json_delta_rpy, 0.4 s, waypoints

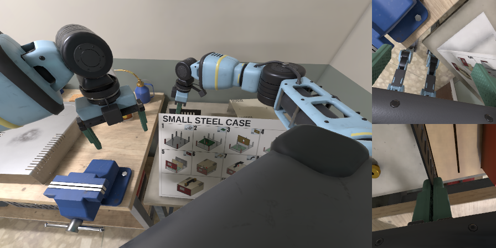R 610 -291 112, 12 16 -98, -82 57 0, 2. L 431 -31 268, 0 0 -100, 0 -100 0, 110. Base. Camera 120 -41 566, 61 -36 -70, -51 -86 0

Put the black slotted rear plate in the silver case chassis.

{"right": {"position": {"x": -81.6, "y": -89.7, "z": 69.4}, "rotation": {"roll": 0.0, "pitch": 0.1, "yaw": 0.0}, "grip": 0.00}, "left": {"position": {"x": -0.1, "y": -0.1, "z": -0.6}}, "base": {"forward": -0.1, "left": 0.0, "turn_left": 0.0}}
